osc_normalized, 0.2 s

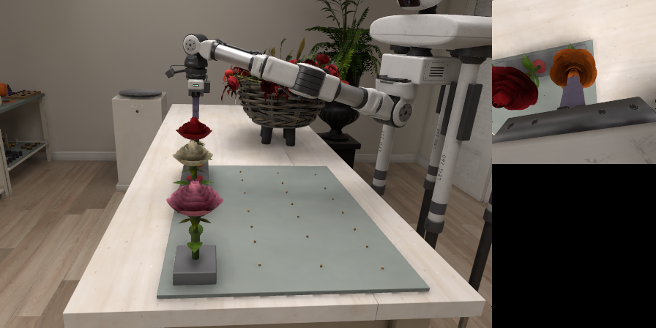R 874 -168 1112, 1 -1 -100, -17 -99 1, 0. Base. Camera 1086 1049 1381, -29 -90 -33, -95 30 4

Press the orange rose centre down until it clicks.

[0.000, 0.000, 0.050, 0.000, 0.000, 0.000, 1.00, 0.000, 0.000, 0.000]
